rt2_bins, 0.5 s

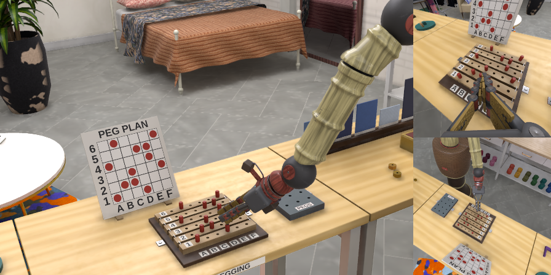R 538 489 79, 69 30 -66, 40 -92 0, 0. Camera -404 1189 851, 75 -52 -41, -59 -81 -5

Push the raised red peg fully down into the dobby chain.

0 81 108 182 129 127 129 178
